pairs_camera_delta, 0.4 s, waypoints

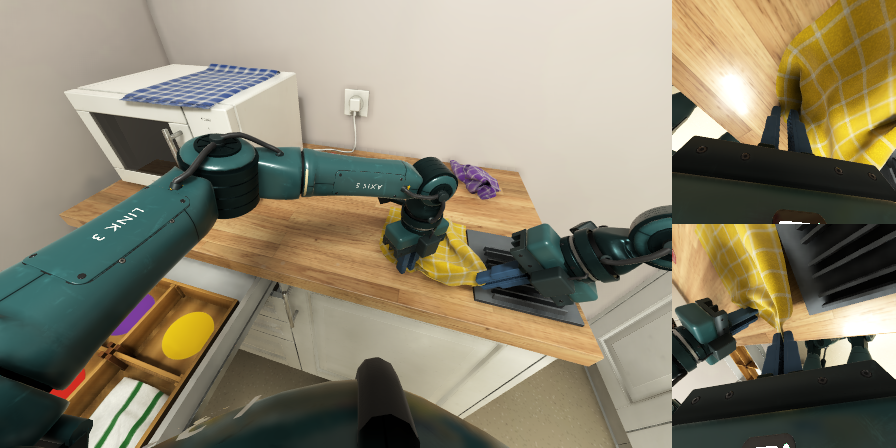R 259 96 429, -50 40 77, 69 72 8, 3. L 149 88 532, 0 74 67, 91 -28 31, 12. Base. Head 8 42. Camera 585, 0 -74 -67

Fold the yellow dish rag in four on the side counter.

R: position x=+0 y=+0 z=+1 grip=+3 | L: position x=-5 y=-3 z=-2 rotation rx=+0.1 ry=+0.6 rz=+0.9 grip=-6 | base forward=+0 left=+0 turn_left=+0.0 | head pan=+0.1 tilt=-0.1
